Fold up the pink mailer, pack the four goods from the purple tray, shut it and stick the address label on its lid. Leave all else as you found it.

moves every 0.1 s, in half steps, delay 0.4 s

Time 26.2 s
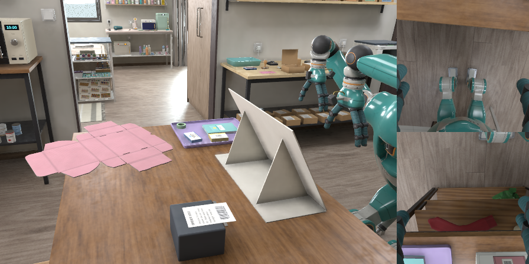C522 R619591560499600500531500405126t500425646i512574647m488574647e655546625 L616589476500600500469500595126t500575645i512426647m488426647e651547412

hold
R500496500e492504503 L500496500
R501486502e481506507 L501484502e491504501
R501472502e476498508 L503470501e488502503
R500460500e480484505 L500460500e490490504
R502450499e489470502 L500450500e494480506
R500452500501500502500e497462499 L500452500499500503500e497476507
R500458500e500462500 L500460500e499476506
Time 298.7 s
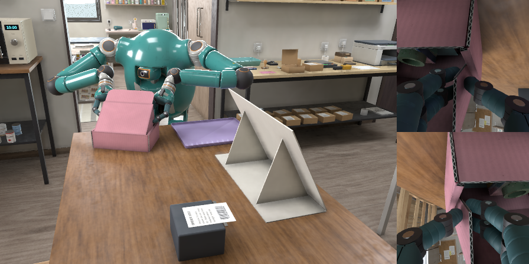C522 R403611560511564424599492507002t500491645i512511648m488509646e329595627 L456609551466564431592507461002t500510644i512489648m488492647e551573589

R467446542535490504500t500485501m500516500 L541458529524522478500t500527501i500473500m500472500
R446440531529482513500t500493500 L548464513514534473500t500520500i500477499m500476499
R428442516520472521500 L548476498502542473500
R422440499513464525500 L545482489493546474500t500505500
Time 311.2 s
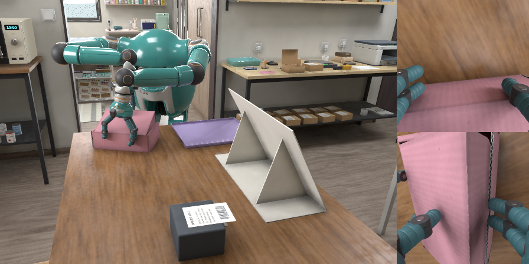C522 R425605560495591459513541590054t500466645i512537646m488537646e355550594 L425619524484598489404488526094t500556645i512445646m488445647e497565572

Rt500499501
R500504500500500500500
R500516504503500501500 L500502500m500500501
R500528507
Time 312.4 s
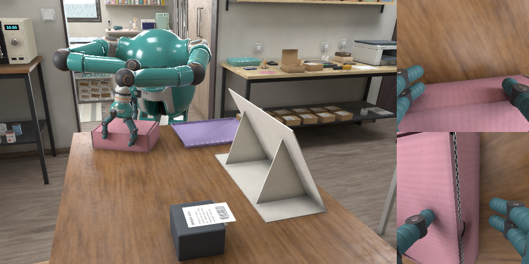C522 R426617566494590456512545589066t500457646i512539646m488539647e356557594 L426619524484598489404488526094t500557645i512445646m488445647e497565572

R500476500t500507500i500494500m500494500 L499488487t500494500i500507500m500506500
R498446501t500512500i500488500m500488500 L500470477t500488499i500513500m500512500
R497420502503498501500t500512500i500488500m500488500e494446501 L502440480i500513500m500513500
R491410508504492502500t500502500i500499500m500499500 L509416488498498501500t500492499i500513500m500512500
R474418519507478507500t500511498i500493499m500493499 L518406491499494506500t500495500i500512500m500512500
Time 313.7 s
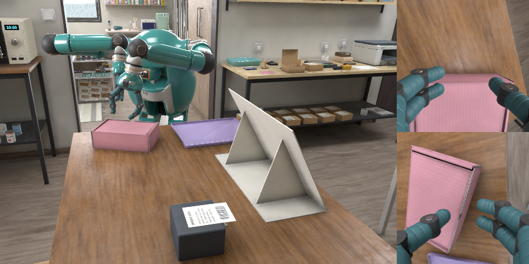C522 R414592575498594466477533592025t500480643i512522645m488522645e341541602 L436589520473595483404475510049t500538645i512472646m488471647e511553571

R444472539515450509500 L577442507499462533500t500496501
R443468537516450507500 L576436505499460533500t500495499i500502500m500503500
R443468537515448505500 L577436507499460533500t500499501i500498501m500498501
R443468537515448505500 L575436508498462534500
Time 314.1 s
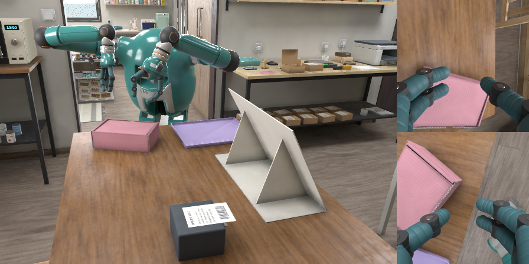C522 R401584583499597476442518579032t500475645i512524647m488524647e330535613 L453573521457586471414451483035t500529645i512477646m488477646e535552578

R442468539515450505500 L577436507498462534500t500502501
R442468539515450505500 L576436505499460533500
R447472535514452503500 L569442505499464529500
R469482522509470504500 L541464505499478517500
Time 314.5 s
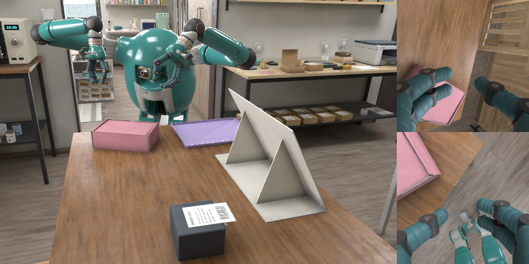C522 R389578592501599487416507553034t500474645i512525647m488525647e320533626 L470560522448573455438432461025t500522644i512480646m488480646e554551589

R490494506504490502500 L513488502500492507500
hold
hold
hold
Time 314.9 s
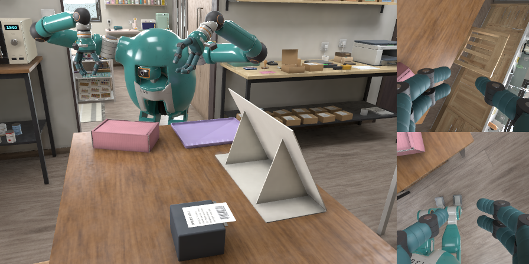C522 R377571601501600498402501519034t500474645i512525647m488525647e314532639 L486546523447559439470419449029t500524646i512478647m488478647e567546603

B499502501
B497504502
B494508503
B492511503
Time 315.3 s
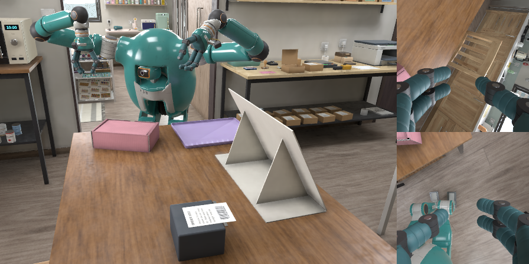C522 R375570602500600500401500514034t500474645i512525647m488525647e314532640 L488544523448557437475419448029t500524646i512478647m488477647e568545605

B490514504
B488517506
B486520507
B484523508
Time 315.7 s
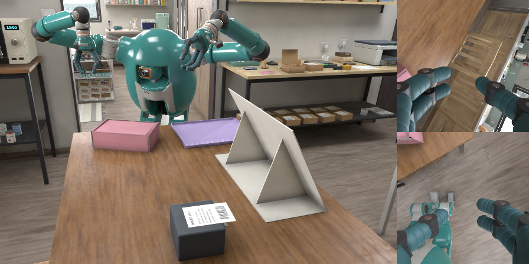C522 R377570602500600500401500514034t500474645i512525647m488525647e316532640 L490544524448557436475419448029t500524646i512478647m488477647e571545606

B482526509
B480528510
B479530511
B478531511
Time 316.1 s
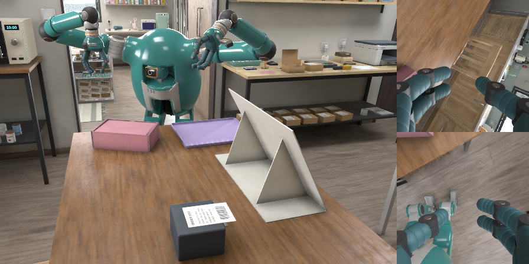C522 R387570605500600500401500512034t500474645i512525647m488525647e325532642 L501544529449557436476419447029t500524646i512478647m488477647e580545612

B476534512
B475535512
B474537513
B473537513
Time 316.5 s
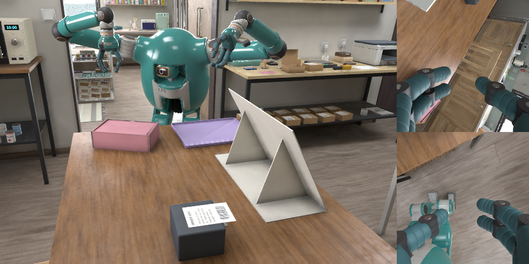C522 R402570610500600500400500509034t500474645i512525647m488525647e339532645 L519544538451557434477419447029t500524646i512478647m488477647e595545623

B473537513
B473538513
B472539514
B472539514
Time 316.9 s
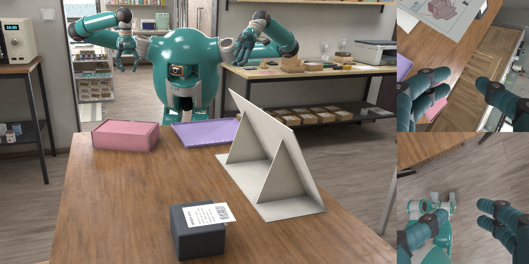C522 R419570616500600500400500506034t500474645i512525647m488525647e358532649 L538544548453557433479419446029t500524646i512478647m488477647e614545637

B473538513
B473538513
B474537513
B474536513
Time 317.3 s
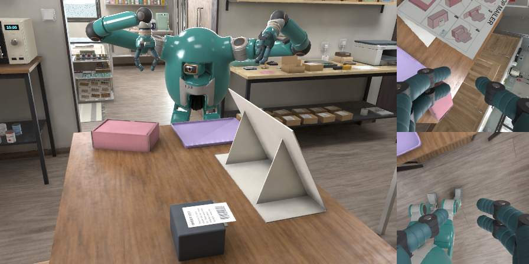C522 R442570626500600500400500501034t500474645i512525647m488525647e377532656 L564544563456557430482419445029t500524646i512478647m488477647e633545654

B475534512
B477532511
B479531510
B480529510
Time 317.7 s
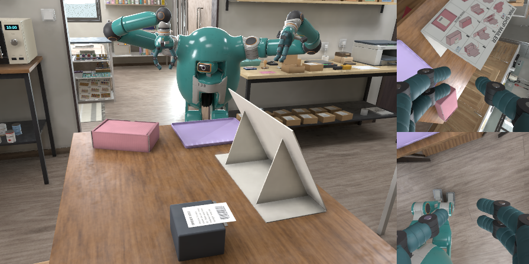C522 R463570636500600500400500497034t500474645i512525647m488525647e396532662 L587544577459557429484419444029t500524646i512478647m488477647e653545671

B481526510
B483524509
B485522507
B487519506
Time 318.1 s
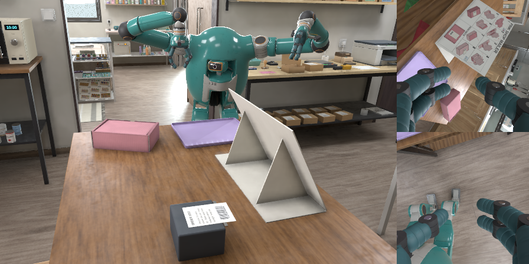C522 R480570645500600500400500494034t500474645i512525647m488525647e413532669 L607544591462557427486419444029t500524646i512478647m488477647e669545687

B489516505
B491513505
B493510504
B495506502
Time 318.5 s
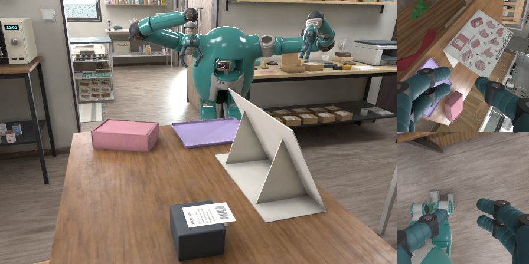C522 R493570652500600500400500491034t500474645i512525647m488525647e425532674 L621544601463557426487418443029t500524646i512478647m488477647e680545699

B498503501
hold
B501501499
B501503497
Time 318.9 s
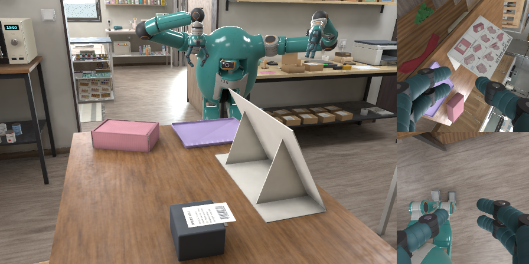C522 R499570655500600500401500490034t500474645i512525647m488525647e432532677 L628544606465557426488419443029t500524646i512478647m488477647e686545705

B502505496
B503506496
B505508495
B505509493
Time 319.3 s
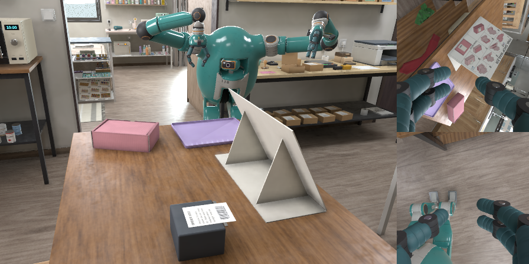C522 R501570656500600500401500490034t500474645i512525647m488525647e432532677 L629544607465557426488419443029t500524646i512478647m488477647e687545706

B506510492
B507512491
B508513490
B508514489
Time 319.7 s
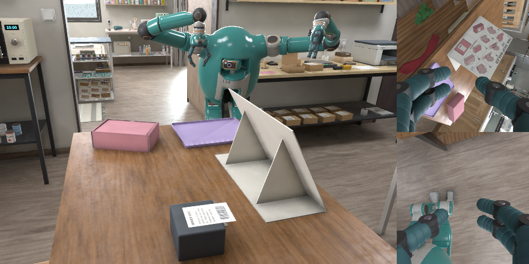C522 R502570656500600500400500491034t500474645i512525647m488525647e434532678 L630544605464557426487419443029t500524646i512478647m488477647e689545703

B509516488
B510518487
B511519486
B512520485
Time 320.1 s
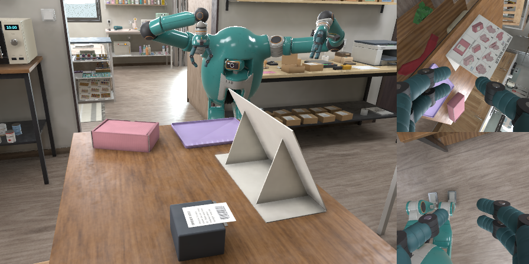C522 R505570654500600500400500494034t500474645i512525647m488525647e437532679 L631544601462557427486419444029t500524646i512478647m488477647e693545697

B513521484
B513522483
B514523482
B515525481
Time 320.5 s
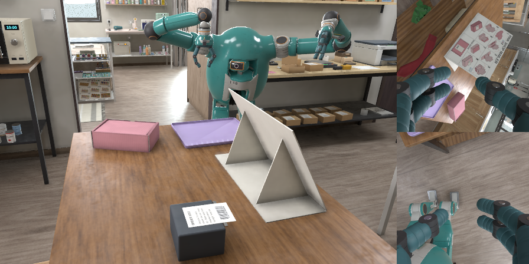C522 R509570653500600500400500497034t500474645i512525647m488525647e443532680 L633544595459557429484419444029t500524646i512478647m488477647e699545688

B515526480
B516527480
B517528479
B517529478
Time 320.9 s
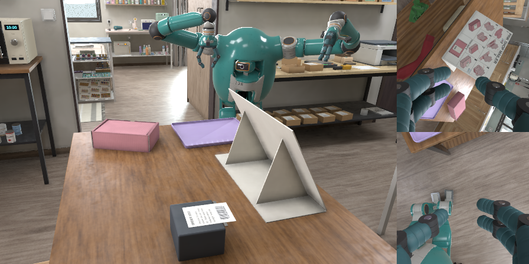C522 R513570651500600500400500502034t500474645i512525647m488525647e449532680 L635544586456557431481419445029t500524646i512478647m488477647e706545675

B518530477
B519531476
B519532476
B520533475
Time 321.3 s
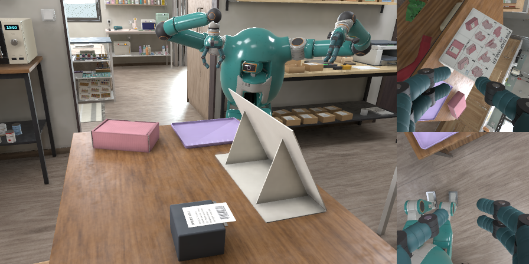C522 R520570647500600500400500508034t500474645i512525647m488525647e457532681 L637544576452557433478419446029t500524646i512478647m488477647e713545660

B520534474
B521534473
B521535473
B522536473
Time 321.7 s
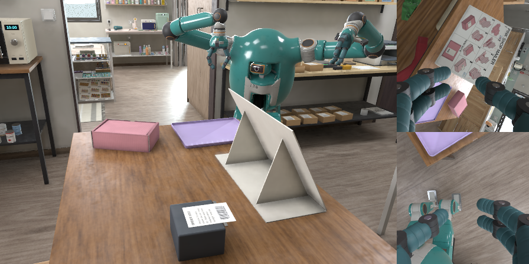C522 R527570643500600500401500516034t500474645i512525647m488525647e467532681 L638544562446557438474419448029t500524646i512478647m488477647e720545642

B522537473
B522537472
B523537471
B523538471
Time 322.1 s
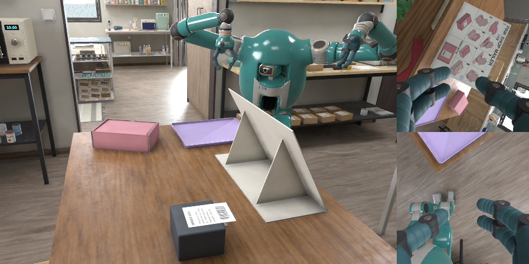C522 R534570637500600500403500524034t500474645i512525647m488525647e477532681 L638544548442557442470419451029t500524646i512478647m488477647e726545621

B523539470
B523539470
B524540470
B525540470
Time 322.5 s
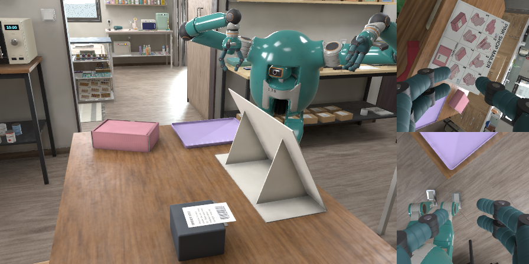C522 R541570632500600500405500531034t500474645i512525647m488525647e488532679 L638544535437557447466419453029t500524646i512478647m488477647e732545598

B525539470
B524539469
B524540469
B525541469
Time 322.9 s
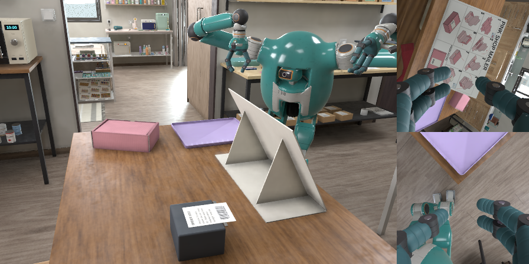C522 R549570624500600500409500541034t500474645i512525647m488525647e500532676 L635544517432557453461419457029t500524646i512478647m488477647e735545573

B525541469
B524540469
B524540469
B524540470
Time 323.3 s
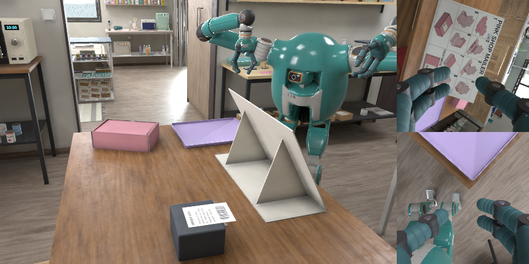C522 R554570616500600500412500548034t500474645i512525647m488525647e512532672 L632544503429557459458419460029t500524646i512478647m488477647e736545547

B524540470
B524540470
B524539470
B524539470
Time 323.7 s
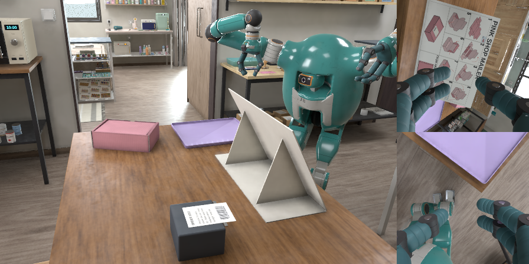C522 R561570606500600500418500557034t500474645i512525647m488525647e523532667 L626544485425557467454419465029t500524646i512478647m488477647e734545522

B524539470
B524539470
B523538471
B522537472
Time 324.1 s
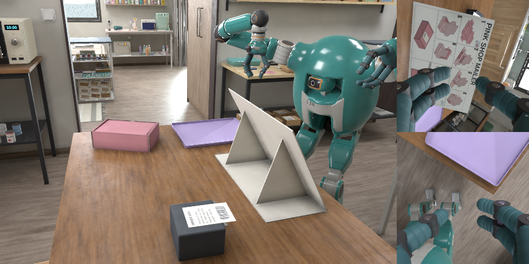C522 R566570597500600500424500565034t500474645i512525647m488525647e534532661 L619544470422557474451419469029t500524646i512478647m488477647e730545497

B522536472
B522536472
B522536473
B521535474
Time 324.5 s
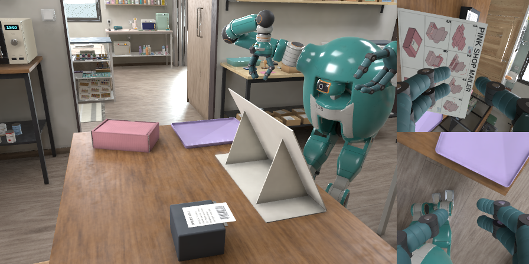C522 R569570587500600500430500571034t500474645i512525647m488525647e543532654 L611544456420557481448419474029t500524646i512478647m488477647e724545473

B520534474
B520533475
B519532476
B519531476
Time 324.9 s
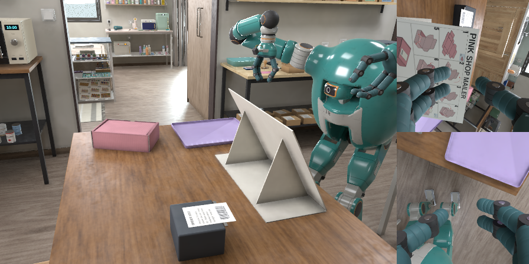C522 R572570578500600500436500577034t500474645i512525647m488525647e552532647 L603544444419557488446419478029t500524646i512478647m488477647e717545451

B518530476
B518530477
B517529479
B516527480
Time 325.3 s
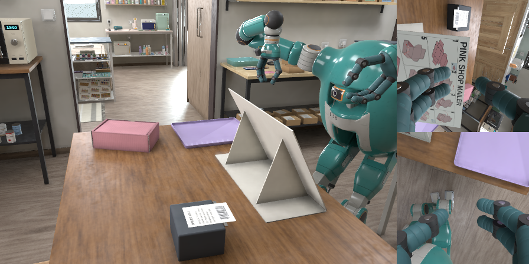C522 R574570571500600500442500581034t500474645i512525647m488525647e559532640 L595544435418557494445419482029t500524646i512478647m488477647e708545432

B516526480
B515525480
B514524481
B513523483
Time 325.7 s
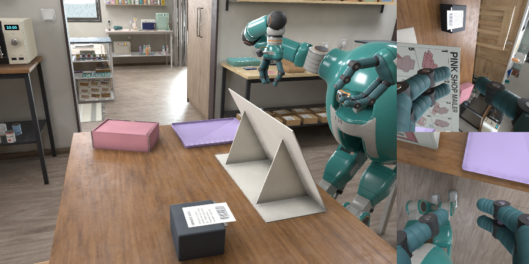C522 R575570562500600500448500585034t500474645i512525647m488525647e565532633 L586544425418557500444419486029t500524646i512478647m488477647e699545415

B513522484
B512520485
B512519485
B511518486
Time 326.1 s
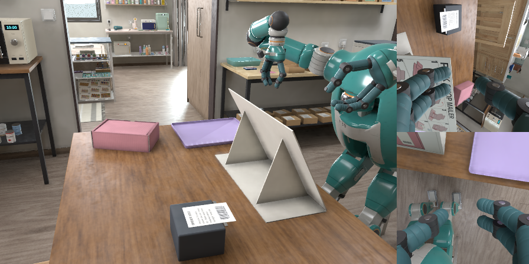C522 R575570556500600500453500588034t500474645i512525647m488525647e570532627 L578544418418557505443419490029t500524646i512478647m488477647e691545401

B509517488
B508515489
B508514489
B508512490
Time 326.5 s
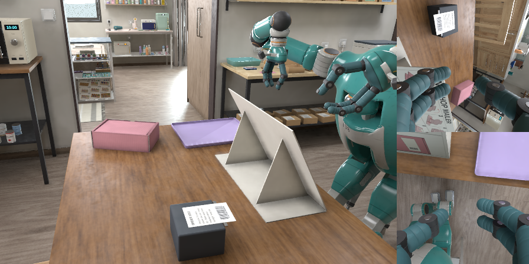C522 R575570550500600500458500591034t500474645i512525647m488525647e573532622 L571544413418557509442419492029t500524646i512478647m488477647e683545391

B507511492
B505509493
B504508494
B504507495
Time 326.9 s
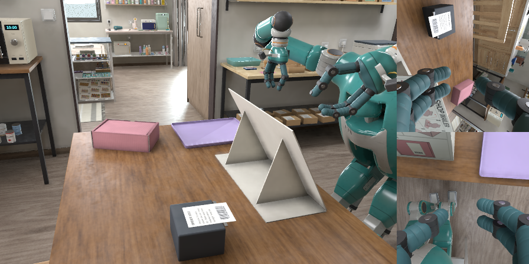C522 R575570546500600500461500592034t500474645i512525647m488525647e576532618 L567544409419557512442419495029t500524646i512478647m488477647e678545383

B503505496
B502503498
B501502499
hold
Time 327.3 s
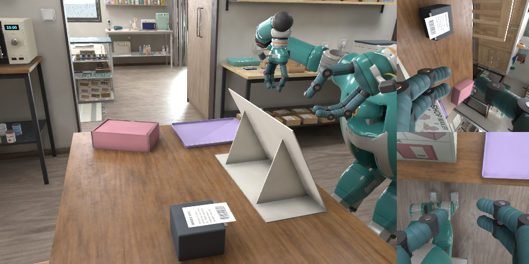C522 R575570544500600500463500593034t500474645i512525647m488525647e577532616 L563544407419557514442419496029t500524646i512478647m488477647e674545378

hold
hold
L484534493501500497500
L470570486501500494500
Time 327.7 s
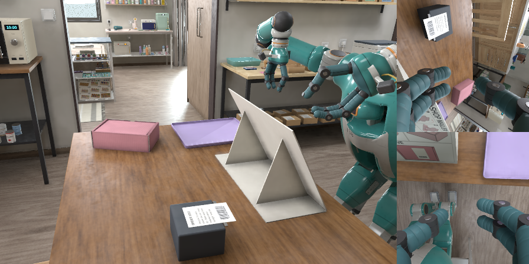C522 R575570543500600500464500593034t500474645i512525647m488525647e577532614 L562544406419557514442419496029t500524646i512478647m488477647e672545376

L463586483501500494500
L466582483501500494500
L467582485501498494500
L468580489500498496500
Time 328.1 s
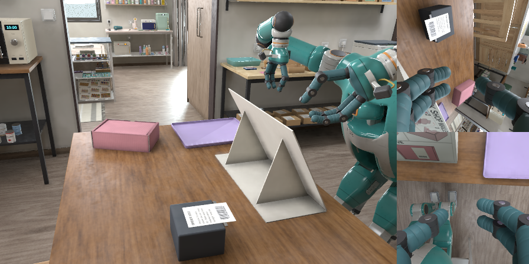C522 R575570543500600500464500593034t500474645i512525647m488525647e577531614 L561546406419557515441419496029t500524646i512478647m488477647e672546376

L467580492
L467578497
L470578497500500500500
L471576499
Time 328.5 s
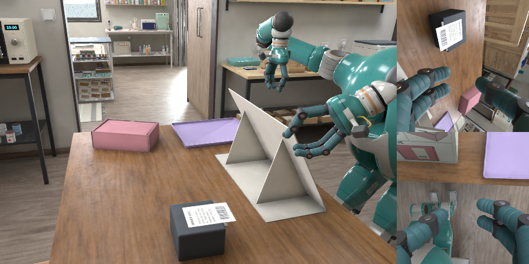C522 R575570543500600500464500593034t500474645i512525647m488525647e577532614 L552567402422561515437422495029t500524646i512478647m488477647e667554376

L469576500
L472570501
L484546501
hold
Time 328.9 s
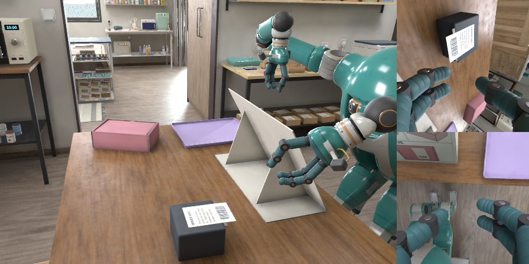C522 R575570543500600500464500593034t500474645i512525647m488525647e577532614 L545585401423562515437423495029t500524646i512478647m488477647e663563378

L500500500
hold
L497504502501500502500
L486524504498500515500
